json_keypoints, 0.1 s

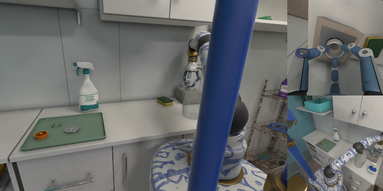R 613 -267 118, 0 0 -100, 26 97 0, 36, tips 0 -25 146, 23 12 146, -23 12 146. Base. Camera -247 339 368, 90 -30 -32, -31 -95 3
{"arm": {"points": [614.0, -266.8, 237.8, 606.2, -293.8, 117.9, 620.7, -240.1, 117.8], "thumb": [0.0, -25.5, 145.6], "index": [22.7, 12.3, 146.1], "middle": [-23.1, 12.3, 145.6]}, "base": [0.0, 0.0, 0.000]}

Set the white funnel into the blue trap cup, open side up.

{"arm": {"points": [614.5, -266.1, 234.2, 608.7, -286.1, 114.3, 619.4, -246.5, 114.2], "thumb": [0.0, -17.7, 142.5], "index": [10.1, 5.7, 140.9], "middle": [-11.2, 5.9, 140.6]}, "base": [0.0, -0.1, 0.000]}
